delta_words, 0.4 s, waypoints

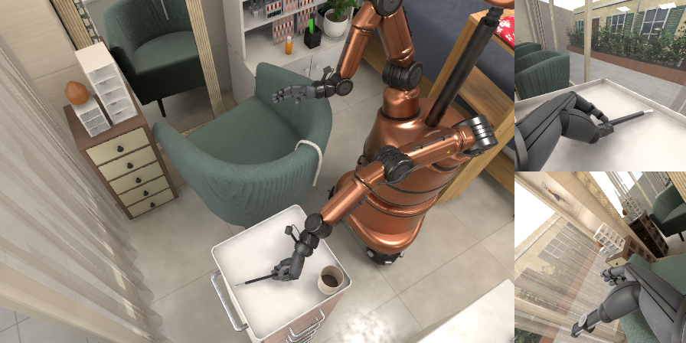R 77 921 896, -64 -13 -76, -76 28 59, 81, tips 13 -10 103, 18 89 104, 3 90 105, -11 90 102. L 28 1182 359, -80 59 -11, -14 0 99, 0, tips 13 -30 104, 13 -47 106, 6 -38 53, -8 -36 47. Camera 1971, -2 84 54, 100 3 0

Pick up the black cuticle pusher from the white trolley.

R right 0 L right 11 up 22 away 3 close 1t501494498i501507498m500500499r500501501
